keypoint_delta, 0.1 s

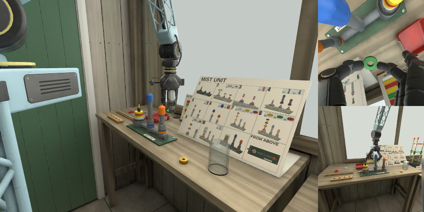R 54 208 808, 0 100 2, -3 -2 100, 32, tips 0 -30 158, 30 95 176, 0 25 161, -30 103 174. Camera 312, 0 23 97, 100 1 0

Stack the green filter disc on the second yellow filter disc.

R461482511507499514487500481t500505498m500493497r500505496
